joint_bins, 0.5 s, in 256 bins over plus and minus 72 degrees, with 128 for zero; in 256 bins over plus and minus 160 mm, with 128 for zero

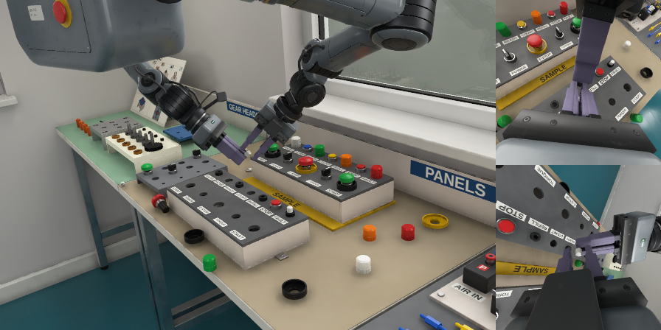R joints 66 36 -99 100 -47 15 -60, 336 -13 186, -35 61 -71, -36 62 70, 27. L joints 62 43 -122 123 6 -35 -119, 321 15 166, 35 -61 -71, -87 -50 0, 8. Torso joints 589. Base. Camera -474 -803 601, 66 66 -37, 67 -73 -10

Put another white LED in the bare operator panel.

127 127 128 128 128 127 128 1 128 128 128 128 128 128 128 60 128 128 128 128
